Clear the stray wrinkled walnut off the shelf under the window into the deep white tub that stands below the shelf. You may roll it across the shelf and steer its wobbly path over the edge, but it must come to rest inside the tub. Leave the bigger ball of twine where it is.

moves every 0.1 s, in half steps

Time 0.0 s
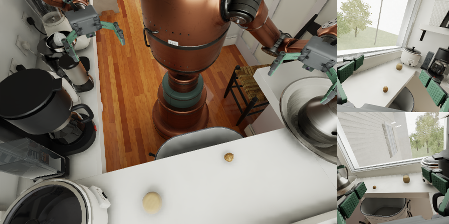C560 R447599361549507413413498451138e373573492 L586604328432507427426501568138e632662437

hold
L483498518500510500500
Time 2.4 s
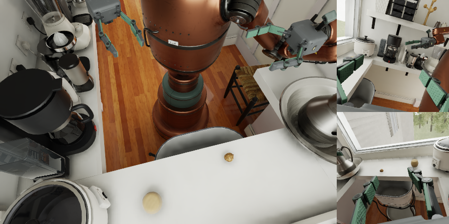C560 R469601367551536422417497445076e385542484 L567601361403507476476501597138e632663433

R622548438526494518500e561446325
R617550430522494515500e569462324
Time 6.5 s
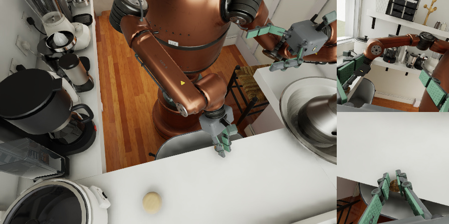C560 R548665304531588463424500435020e466586389 L567601360403507476476501597138e632663433

R454500554509500507500
R463500545507500505500
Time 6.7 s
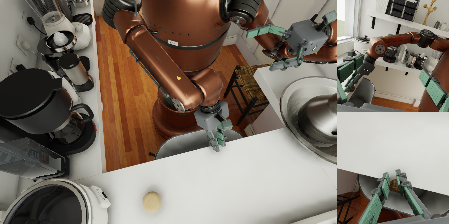C560 R544665308529589466424500435020e462582389 L567601360403507476476501597138e632663433

R476500529
hold
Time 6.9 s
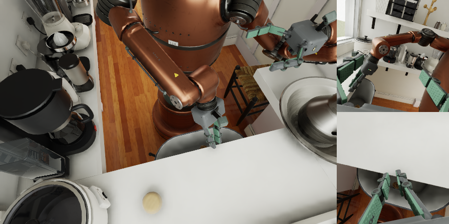C560 R541665312528590467424500435020e459580389 L567601361403507476476501597138e632663433

hold
hold
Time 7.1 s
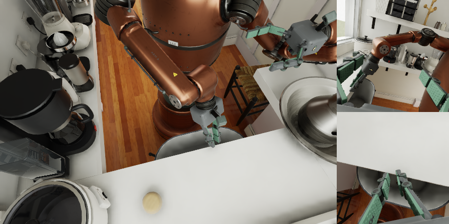C560 R540665313528591468424500435020e459580390 L567601360403507476476501597138e632663433

hold
hold
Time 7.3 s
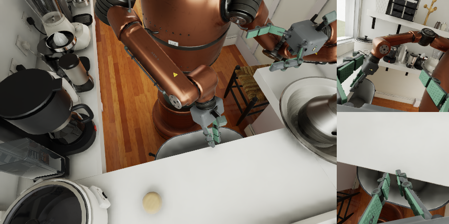C560 R540665313527591468424500435020e459580390 L567601360403507476476501597138e632663433

hold
hold
